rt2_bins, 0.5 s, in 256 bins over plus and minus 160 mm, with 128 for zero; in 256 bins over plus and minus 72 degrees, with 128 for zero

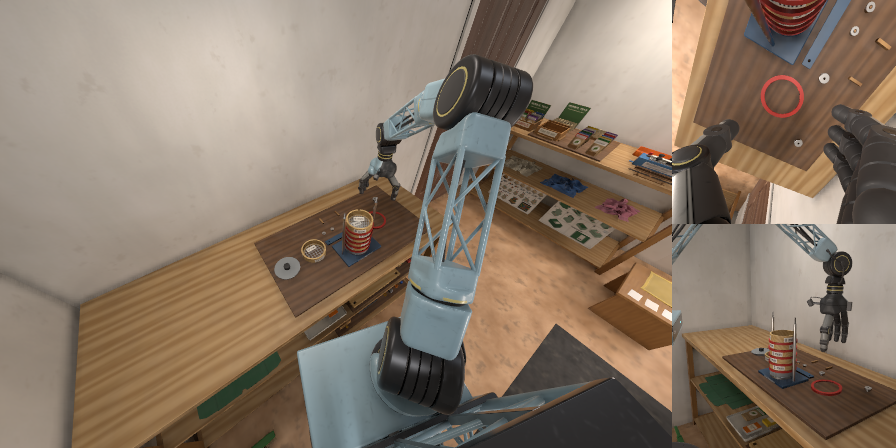R 736 -249 207, -1 1 -100, 72 69 0, 122, tips 0 -74 176, 30 71 178, 0 72 178, -30 72 178. Head -17 48. Camera 16 180 884, 64 -20 -74, -29 -96 0

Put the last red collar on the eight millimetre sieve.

0 128 128 44 128 128 128 50 128 128 128 128 128 128 128 128 128 128 128 128 128 128
